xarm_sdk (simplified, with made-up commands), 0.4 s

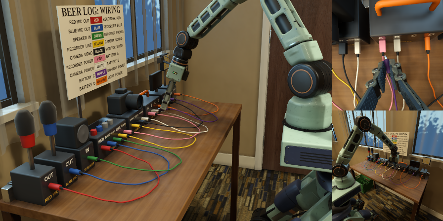R 575 -159 86, 34 8 -94, 20 -98 -1, 11. Base. Camera 87 1077 480, 35 -89 -30, -93 -35 -3
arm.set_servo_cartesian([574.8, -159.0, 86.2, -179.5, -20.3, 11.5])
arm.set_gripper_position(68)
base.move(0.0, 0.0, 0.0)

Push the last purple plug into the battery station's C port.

arm.set_servo_cartesian([596.9, -213.1, 68.9, -180.1, -20.4, -0.1])
arm.set_gripper_position(1)
